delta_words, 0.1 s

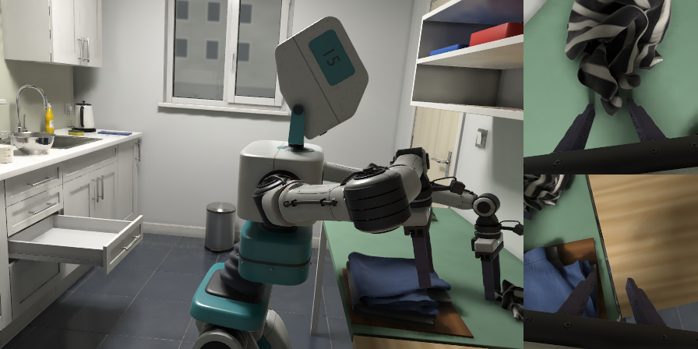R 396 384 871, 26 97 -3, -43 9 -90, 61. L 716 538 1126, 19 97 -11, -65 4 -76, 63. Base. Camera 1353, 1 20 98, 100 -7 0

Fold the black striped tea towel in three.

L right 0 close 20 B500500500
